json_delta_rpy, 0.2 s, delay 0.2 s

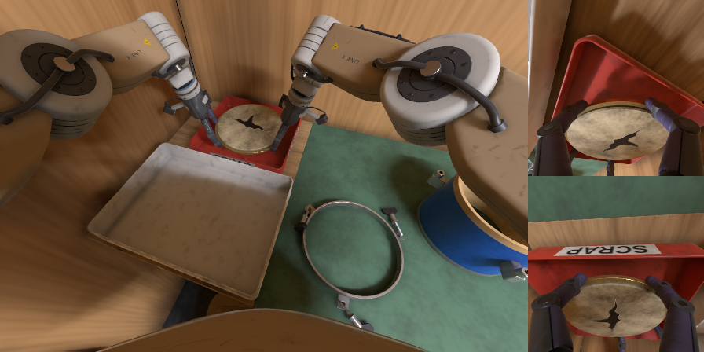R 575 -49 50, 16 23 -96, -91 42 -5, 87, tips 0 -52 146, 0 52 147. L 593 146 51, 11 -25 -96, 97 24 5, 86, tips 0 52 146, 0 -51 146. Base. Head 0 53. Camera 105 1 483, 59 0 -81, 0 -100 0

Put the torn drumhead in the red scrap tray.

{"right": {"position": {"x": -0.5, "y": 0.1, "z": -6.0}, "grip": 0.57}, "left": {"position": {"x": 0.5, "y": 0.0, "z": -5.7}, "rotation": {"roll": -0.3, "pitch": -0.1, "yaw": -0.1}, "grip": 0.57}}
